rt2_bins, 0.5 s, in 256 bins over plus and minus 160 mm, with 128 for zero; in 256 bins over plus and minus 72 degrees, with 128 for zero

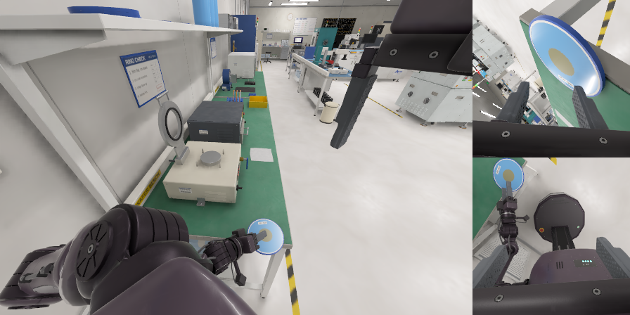R 303 58 582, 0 0 -100, 0 -100 0, 110. L 368 262 63, 86 3 -50, -40 64 -65, 53. Camera 108 69 676, 50 61 -61, 77 -64 0

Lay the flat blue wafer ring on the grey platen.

0 128 128 128 128 128 128 0 91 122 109 81 98 148 180
